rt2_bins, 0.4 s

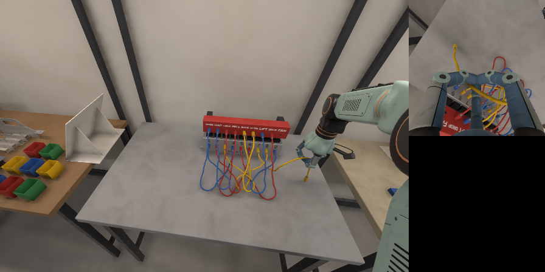R 529 -114 1057, 1 0 -100, -31 95 -1, 0, tips 0 -6 132, 4 3 132, -6 2 132. Base. Camera 54 222 1565, 75 11 -66, 14 -99 0

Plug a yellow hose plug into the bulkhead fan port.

0 128 128 128 128 128 128 219 128 128 128 128 128 128 128 128 128 128 128 128
